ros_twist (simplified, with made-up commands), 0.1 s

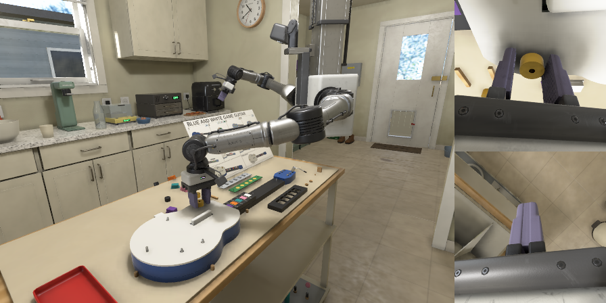R 479 -361 337, 52 2 -85, 10 -99 4, 0. L 608 485 74, 0 0 -100, 85 52 0, 34. Base. Camera 568 1211 436, -7 -96 -27, -100 8 -3

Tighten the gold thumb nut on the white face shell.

right_twist: {linear: {x: 0.000, y: 0.000, z: 0.000}, angular: {x: 0.00, y: 0.00, z: 0.00}}
right_gripper: {position: 0.000}
left_twist: {linear: {x: 0.000, y: 0.000, z: 0.000}, angular: {x: 0.01, y: -0.01, z: 1.97}}
left_gripper: {position: 0.034}
cmd_vel: {linear: {x: 0.000, y: 0.000}, angular: {z: 0.00}}
